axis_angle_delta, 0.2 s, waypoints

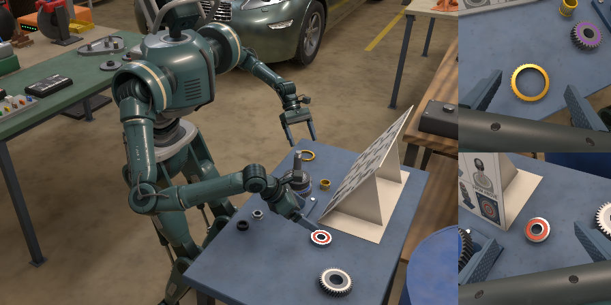R 575 -171 918, 56 47 -68, 64 -77 0, 106. L 381 283 863, 56 -38 -73, -55 -83 1, 88. Base. Camera 894 -1123 1756, -43 72 -54, 86 51 -1

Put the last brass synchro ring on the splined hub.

right position: 4.0 -3.7 -1.6; rotation: -0.03 -0.05 -1.00 8.5
left position: 0.9 -0.5 -1.5
base: 0.0 0.0 0.0
